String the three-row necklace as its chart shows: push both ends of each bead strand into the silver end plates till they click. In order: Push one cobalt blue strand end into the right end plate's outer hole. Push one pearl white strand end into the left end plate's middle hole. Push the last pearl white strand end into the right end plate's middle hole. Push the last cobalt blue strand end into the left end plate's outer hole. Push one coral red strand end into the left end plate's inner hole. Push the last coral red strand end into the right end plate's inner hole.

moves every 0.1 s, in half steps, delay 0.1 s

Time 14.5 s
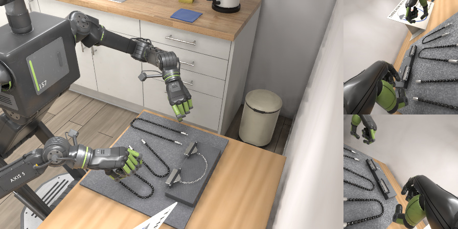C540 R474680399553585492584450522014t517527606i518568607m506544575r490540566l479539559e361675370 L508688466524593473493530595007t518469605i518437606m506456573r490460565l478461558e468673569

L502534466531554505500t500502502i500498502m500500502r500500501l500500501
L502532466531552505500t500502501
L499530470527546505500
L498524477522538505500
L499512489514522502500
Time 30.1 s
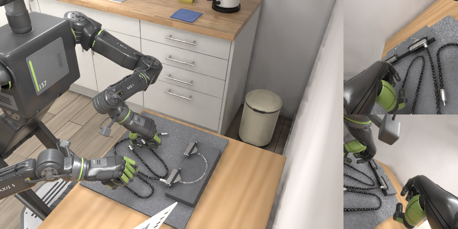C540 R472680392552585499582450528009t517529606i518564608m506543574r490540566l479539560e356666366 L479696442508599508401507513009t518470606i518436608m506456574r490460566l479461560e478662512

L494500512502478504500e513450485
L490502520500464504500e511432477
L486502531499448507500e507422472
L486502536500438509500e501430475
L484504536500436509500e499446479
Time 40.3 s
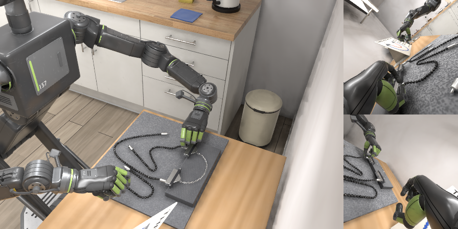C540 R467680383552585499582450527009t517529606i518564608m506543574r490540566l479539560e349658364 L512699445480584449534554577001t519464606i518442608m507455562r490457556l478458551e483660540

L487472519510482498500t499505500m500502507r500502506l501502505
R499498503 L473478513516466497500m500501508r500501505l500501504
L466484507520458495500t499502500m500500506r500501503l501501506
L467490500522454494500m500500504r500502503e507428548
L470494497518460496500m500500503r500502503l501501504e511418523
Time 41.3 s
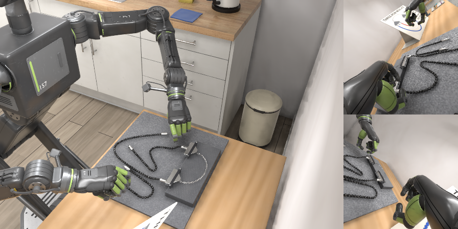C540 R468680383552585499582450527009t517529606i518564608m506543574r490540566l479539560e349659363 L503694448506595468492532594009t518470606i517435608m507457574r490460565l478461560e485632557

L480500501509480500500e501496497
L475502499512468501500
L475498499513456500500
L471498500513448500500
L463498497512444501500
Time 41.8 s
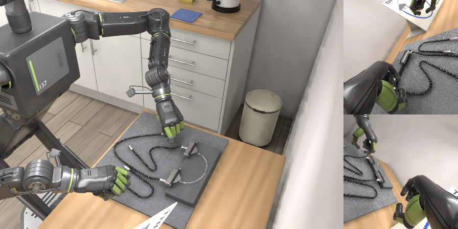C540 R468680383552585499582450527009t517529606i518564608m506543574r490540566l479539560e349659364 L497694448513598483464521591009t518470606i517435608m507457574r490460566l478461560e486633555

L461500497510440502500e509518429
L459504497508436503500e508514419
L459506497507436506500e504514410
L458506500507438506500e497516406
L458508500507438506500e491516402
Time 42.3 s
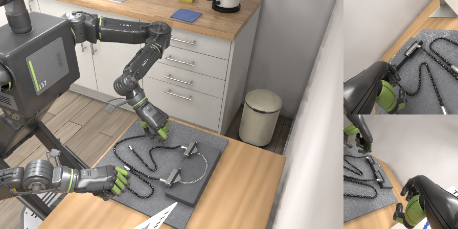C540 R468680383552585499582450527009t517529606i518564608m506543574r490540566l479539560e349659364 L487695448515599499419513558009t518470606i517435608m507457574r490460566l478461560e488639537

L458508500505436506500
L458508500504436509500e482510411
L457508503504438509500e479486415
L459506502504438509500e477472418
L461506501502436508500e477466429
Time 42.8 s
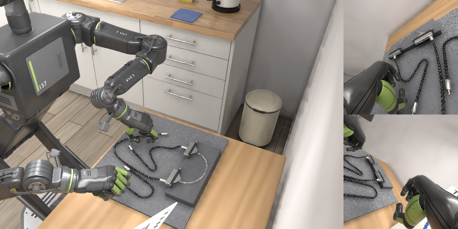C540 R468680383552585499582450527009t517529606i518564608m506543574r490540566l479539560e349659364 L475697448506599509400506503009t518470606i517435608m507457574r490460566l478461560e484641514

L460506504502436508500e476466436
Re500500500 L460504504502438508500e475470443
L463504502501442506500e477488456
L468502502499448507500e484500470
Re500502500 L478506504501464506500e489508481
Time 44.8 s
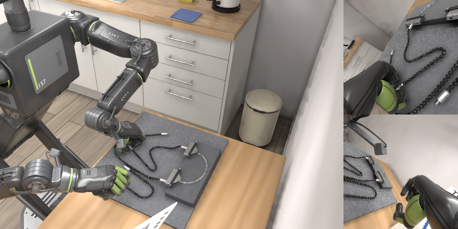C540 R468680383552585499582450527009t517529606i518564608m506543574r490540566l479539560e349657364 L465706450493599509420500440009t517470606i518436606m507457574r490460566l478461560e477636496

hold
Lt500498500i500504501
hold
Lt500502501i500504501
Lt500504500i500504501
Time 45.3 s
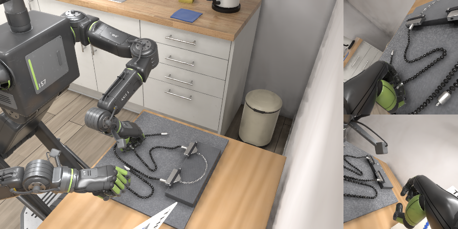C540 R468680383552585499582450527009t517529606i518564608m506543574r490540566l479539560e349658364 L466706450494599509420500440002t517466606i518440607m507457574r490460566l478461560e477636497

Lt500503500i500504501
Li500504501
Li500504501
Li500504501
Li500504501
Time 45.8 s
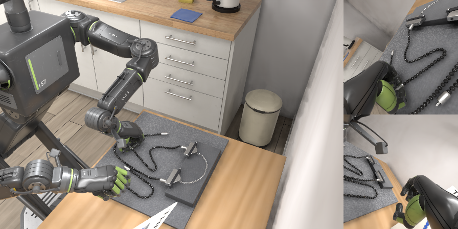C540 R468680383552585499582450527009t517529606i518564608m506543574r490540566l479539560e349658364 L466706450494599509420500440003t517469606i519445607m507457574r490460566l478461560e477636497

Lt501494498i501504498m500500499r500500499l501500499
Lt501488495i502508495m500500497r500500497l501500497
Lt502484493i503512492
Lt501487494m500500497r500500497l501500497
Lt501487494i502513493m500500497r500500497
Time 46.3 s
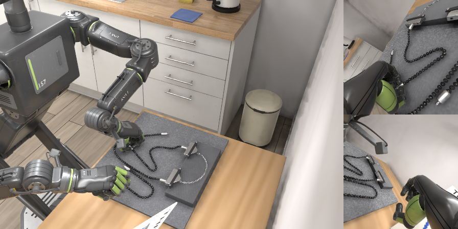C540 R467680383552585499582450527009t517529606i518564608m506543574r490540566l479539560e349658364 L465706450494599509420500440000t518465605i519446607m507457571r490460563l479461557e477636497

Lm500500497l500500498
Li503514492m500500497r500500497l500500498
hold
L497498504m500500497r500499497l500499498
L497486504
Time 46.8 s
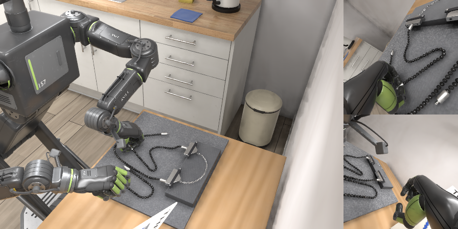C540 R467680383552585499582450527009t517529606i518564608m506543574r490540566l479539560e349658364 L465706450494599509420500440000t518465605i519446607m507457567r490460559l479461554e477636496

L497464504500508500500i503514490m500500497l500499498e504466503
L498436505499524498500e500426500
Re498500501 L500416504500538496500m500499498r500499499l500499499e497390508
L499404507500548496500e490372516
L502396508500552496500e490382531
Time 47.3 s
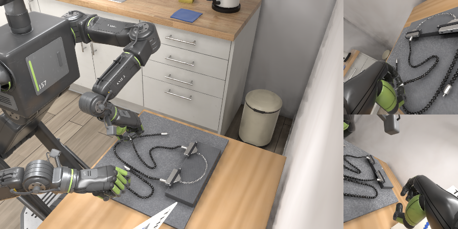C540 R467679383552585499582450527009t517529606i518564608m506543574r490540566l479539560e349659364 L465691450497600510409502459000t518465606i519446608m507456563r490459557l478459551e478622498

L501402511503554496500m500499500r499499499
L502398510502556495500
L504398509500556496500
L503410505500554496500
L503428501500556496500
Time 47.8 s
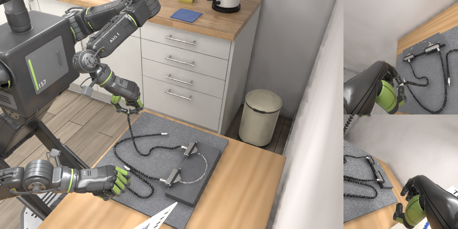C540 R468680383552585499582450527009t517529606i518564608m506543574r490540566l479539560e349658364 L467664452506599509401505510000t518465606i519446608m507455563r490458556l478458551e477597512

L507452492500558496500e506482559
L511480486501558497500e518512551
L511508477502560499500
L514534469501562502500
L517550465501564502500
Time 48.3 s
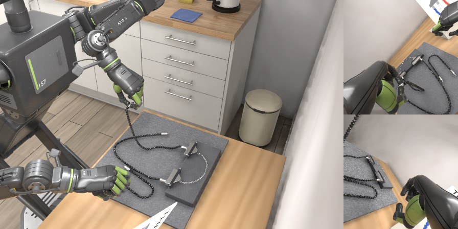C540 R468680383552585499582450527009t517529606i518564608m506543574r490540566l479539560e349658364 L470658447512599505421506562000t518465606i519446608m507455563r490458556l478458551e480597526

L518558463500564500500
L517562461500564500500
L520562462498564501500i503515489r500499500e515552513
L523562460494562501500e512548512
L528564460489562501500
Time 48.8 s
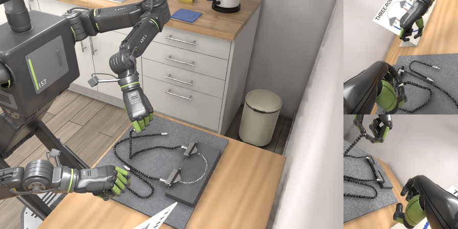C540 R468680383552585499582450527009t517529606i518564608m506543574r490540566l479539560e349658364 L475675435512599498471505596000t518465606i519446608m507455563r490457556l478458551e486612532

L529560464486554502500
L527548469483542501500
L526542475481536502500
L524538475481532502500
L526534476478530506500e497606504
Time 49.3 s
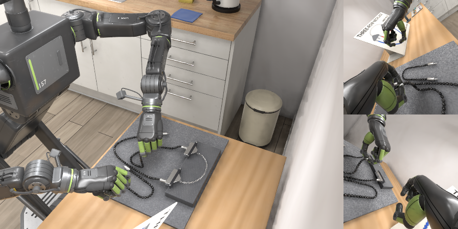C540 R468680383552585499582450527009t517529606i518564608m506543574r490540566l479539560e349658364 L482689425505598480514519597000t518465606i519446608m507455563r490457556l478458551e488625532

L525532477476530509500e487640500
L526534481473530513500e472642489
L526530481468530517500e461624465
L526528481466528521500e457596447
L524522484476518514500
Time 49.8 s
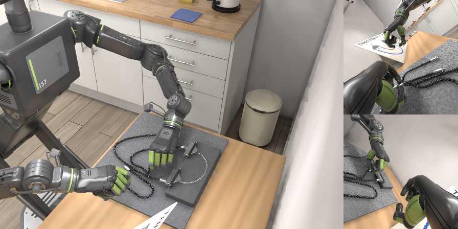C540 R468680383552585499582450527009t517529606i518564608m506543574r490540566l479539560e349658364 L488697417483589457534546582000t518465606i519446608m507455563r490457556l478458551e483658528

L521514488489506505500
L511504495
L503500501
hold
hold
L506498499501500502500
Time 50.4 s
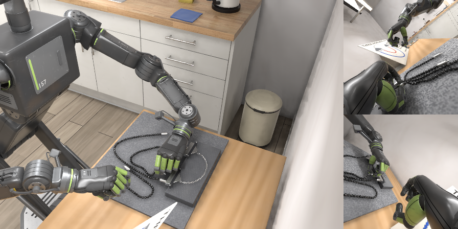C540 R467680383552585499582450527009t517529606i518564608m506543574r490540566l479539560e349658364 L492700415477584451536554576000t518465606i519446608m507455563r490457556l478458551e478665520

L514498496500500504500
L514496496t501488495i503515488
L510496498
L508496498
L506498499
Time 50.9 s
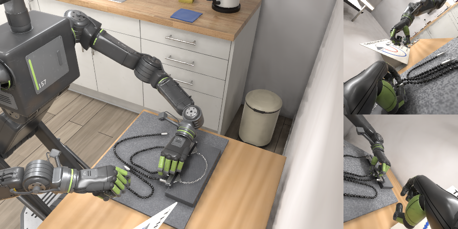C540 R468680383552585499582450527009t517529606i518564608m506543574r490540566l479539560e349658364 L494700413475584451535555576000t518465606i519446608m507455563r490457556l478458551e478664516

L505496502
L504496503
hold
hold
hold
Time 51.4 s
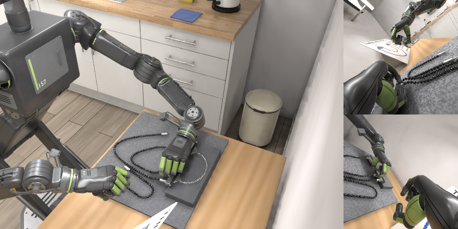C540 R467680383552585499582450527009t517529606i518564608m506543574r490540566l479539560e349658364 L495700413475584451535555576000t518465606i519446608m507455563r490457556l478458551e478663515

L505498502t501486493i503517486
L505500502t502485492i504518485
L508498503
L510498502
L512498503
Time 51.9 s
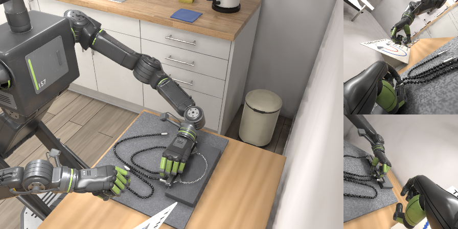C540 R467680383552585499582450527009t517529606i518564608m506543574r490540566l479539560e349658364 L495700413475584451535555576000t518465606i519446608m507455563r490457556l478458551e477663514

L515498504
L517498503
L515498504
L514498507
L516498506
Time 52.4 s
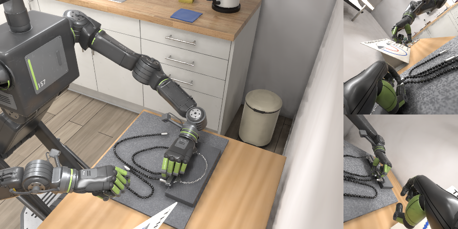C540 R467680383552585499582450527009t517529606i518564608m506543574r490540566l479539560e349658364 L497700412475584451536555576000t519465606i519446608m507455563r490457556l478458551e477662512

Lt500486493
hold
hold
L507498506
L500498504t499489495i503514489
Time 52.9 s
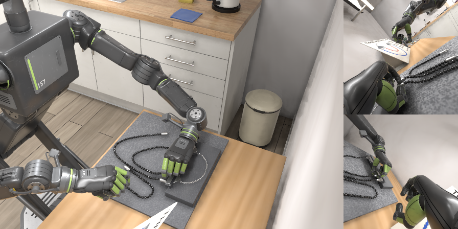C540 R467680383552585499582450527009t517529606i518564608m506543574r490540566l479539560e349658364 L497700412475584451536555576000t519465606i519446608m507455563r490457556l478458551e477662511

L498498505t500496499i501505497
Lt500501500i500499500
Lt501504501i500497500
Lt500506501i499495500
Lt500506500i499492499m500501505r500502503l500501501
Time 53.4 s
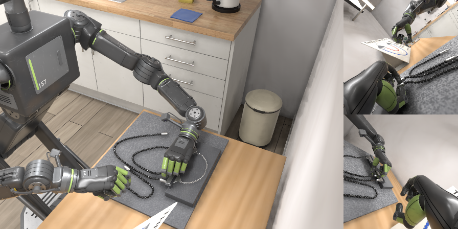C540 R468680383552585499582450527009t517529606i518564608m506543574r490540566l479539560e349658364 L497700412476584451535555576004t519468606i519443608m507455563r490457556l478458551e477663513

Lt499500499m500501506r500503504l501502505
Lt499498500i500497500m499500506r500502506l500501504
L497496504m499501507l501501507
L499490507m500500505
L502482513t500501500i500499500m500500503r500500502l501501503
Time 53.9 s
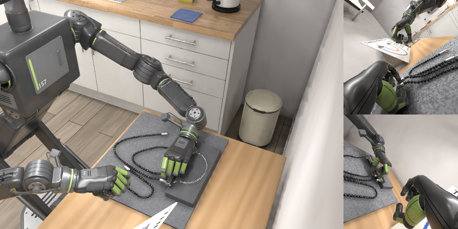C540 R468680383552585499582450527009t517529606i518564608m506543574r490540566l479539560e349658364 L497700412475584451535555576008t518469606i518436608m506457572r490460563l479461558e477663513

L502474519m500500501r500500502
L501470526502500499500r500500502
L499474545507492497500r500500502e522484565
L496480566515484495500
L494492585523476493500
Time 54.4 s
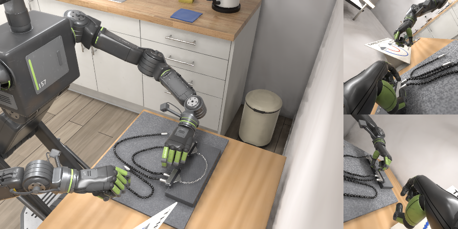C540 R468680383552585499582450527009t517529606i518564608m506543574r490540566l479539560e349658364 L497695420479586454533550580009t518470606i518436608m506456574r490460566l479461560e481661523

L491500593527472492500
L488504596528470489500
L489506594531470490500
L489506594531470490500e502422574
L491506593529470491500
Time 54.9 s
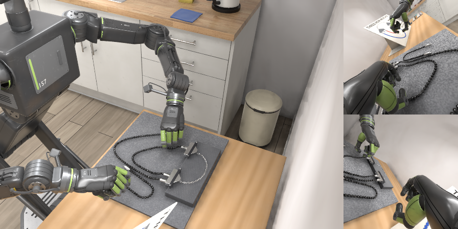C540 R467680383552585499582450527009t517529606i518564608m506543574r490540566l479539560e349658364 L496696447498597476512524596009t518470606i518436608m506456574r490460566l479461560e485647552

L492508590529470491500
L492508581527472492500
L495504560522480494500
L498502538514488496500
L498500519506494499500
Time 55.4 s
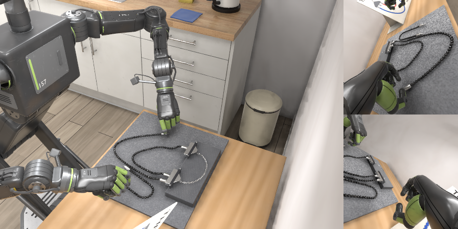C540 R468680383552585499582450527009t517529606i518564608m506543574r490540566l479539560e349658364 L495698468509600499490501599009t518470606i518436608m506456574r490460566l479461560e482635566

hold
hold
hold
hold
L499510494502502499500
L498524487502506499500
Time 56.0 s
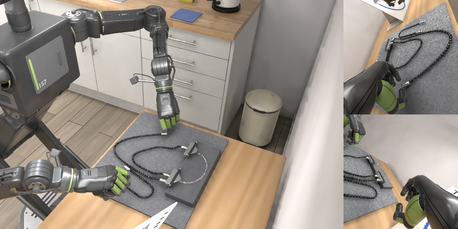C540 R468680383552585499582450527009t517529606i518564608m506543574r490540566l479539560e349658364 L495699469509600501488500599009t518470606i518436608m506456574r490460566l479461560e482635567

L497530488
L497528493500504500500
L498522496
L499516498
L498508501
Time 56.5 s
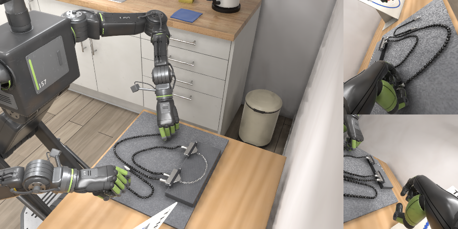C540 R468680383552585499582450527009t517529606i518564608m506543574r490540566l479539560e349658364 L494706467509600502492499600009t518470606i518436608m506456574r490460566l479461560e483638563

Li499500500
hold
Lt500495500i500504501
hold
Li501504501
Li501505500
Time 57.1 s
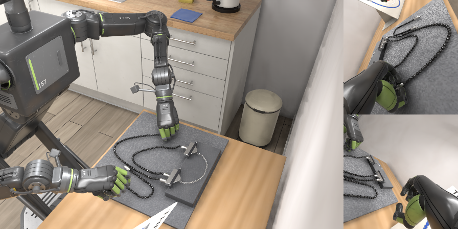C540 R468680383552585499582450527009t517529606i518564608m506543574r490540566l479539560e349658364 L494706466509600501492499600003t518466606i518439608m506457574r490460566l479461560e483639563

Lt500499500
Lt500498500i500505500
Lt500500499i500502500
Lt501494496i501506497m500500498r500500498l500499498
Lt501488492i502511493m500500497r500500497l501500497
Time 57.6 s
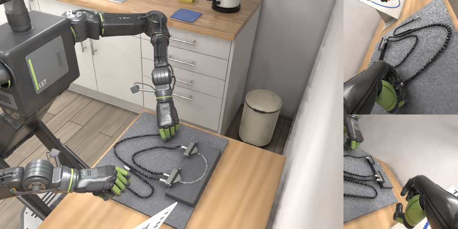C540 R468680383552585499582450527009t517529606i518564608m506543574r490540566l479539560e349658364 L494706466509600501492499600001t518465606i519443608m506457574r490460566l479461560e483639563

Lt501487492i502512492m500500497r500500497l501500497
Lt502486493i503513492m500500497r500500497l501500497
Lm500500497r500500497
L497490504m500500497r500500497l500500498
L501478502500502500500m500500497r500500497l500500498
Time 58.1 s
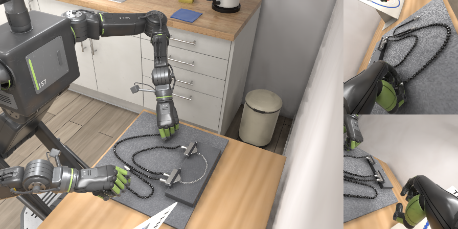C540 R468680383552585499582450527009t517529606i518564608m506543574r490540566l479539560e349658364 L494707467509600502492499600000t518463605i519444607m506457569r490460561l479461555e483639563

L508472494488512503500
L515476486477522509500i503514492m500500497r500499498l500499498
L521484479469528510500
L526488476466532512500e491562495
L530490475464536513500m500499498r500499499l500499499e487592482
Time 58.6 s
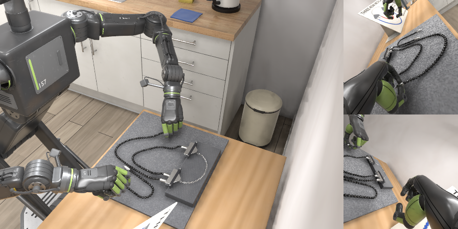C540 R468680383552585499582450527009t517529606i518564608m506543574r490540566l479539560e349658364 L498701462501599483509517598000t518463605i519444608m506456565r490459558l479460552e482640565

L531490472459540513500e489592459
L532492469458538513500
L532494469464534513500i503514491r499499499l500499499
L528500475475524508500
L523506483486510504500
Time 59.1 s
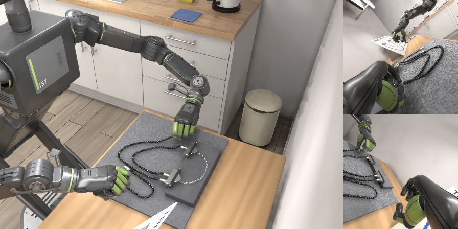C540 R468680383552585499582450527009t517529606i518564608m506543574r490540566l479539560e349658364 L506699452479586453534551579000t518463605i519444608m506455563r490458556l478458551e480661552

L516506492496502500500
L506502499
hold
L499498503502500499500
hold
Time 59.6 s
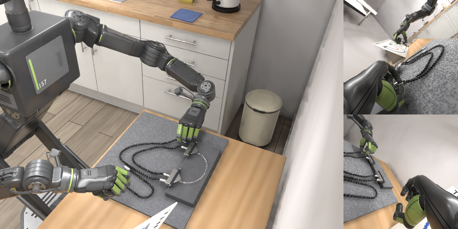C540 R468680383552585499582450527009t517529606i518564608m506543574r490540566l479539560e349658364 L509700450477584451536554576000t518463605i519444608m506455563r490458556l478458551e481663544

L505500497502502504500
L514502496504504509500
L514500493504504509500
L511500495
L508498498t501487493i503514490r500499499
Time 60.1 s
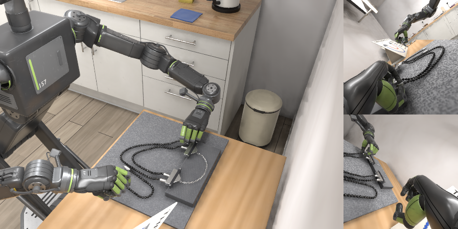C540 R468680383552585499582450527009t517529606i518564608m506543574r490540566l479539560e349658364 L512701449472584454535554577000t518463605i519444608m506455563r490458556l478458551e482661537

L507496501
L506496499
hold
hold
hold
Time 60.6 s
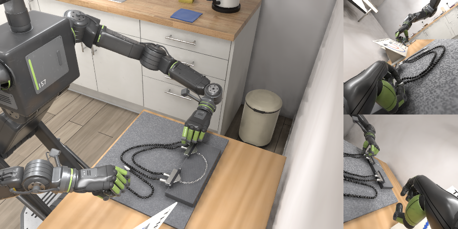C540 R467680383552585499582450527009t517529606i518564608m506543574r490540566l479539560e349658364 L513701449472584454535554577000t518463605i519444608m506455563r490457556l478458551e482661534

hold
L505496502t502485492i504516488
hold
L508496503
L510496502
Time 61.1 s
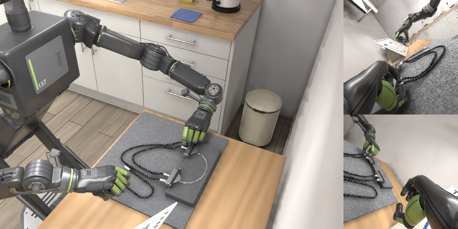C540 R467680383552585499582450527009t517529606i518564608m506543574r490540566l479539560e349658364 L513701448472584454535554577000t518463605i519444608m506455563r490457556l478458551e482660534

L512496503500498500500
L514496502
L515498504
L513496505
L515496504
